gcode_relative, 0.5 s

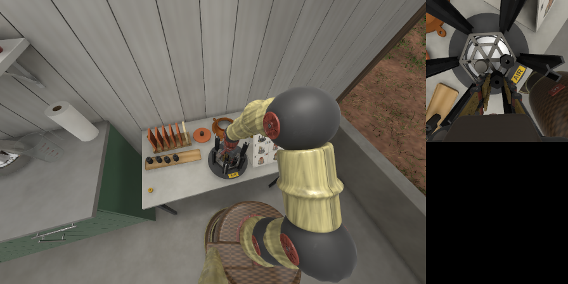R 433 114 115, 0 0 -100, -69 -73 0, 31. Base. Camera 46 195 924, 54 1 -84, 3 -100 0

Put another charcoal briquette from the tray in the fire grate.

G91 G1 X0.1 Y-0.2 Z-12.7 A0.0 B0.0 C0.0 S25.7
